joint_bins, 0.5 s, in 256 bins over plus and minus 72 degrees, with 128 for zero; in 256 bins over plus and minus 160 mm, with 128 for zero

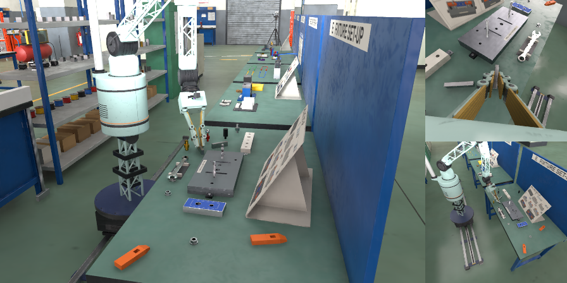R joints 92 54 128 -153 41 1, -93 -766 42, -32 -55 -78, -87 50 0, 11. Torso joints 220. Base. Camera -1095 -1820 586, 67 65 -35, 69 -72 0

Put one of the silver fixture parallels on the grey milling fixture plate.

134 119 116 140 100 89 13 128 128 128 128
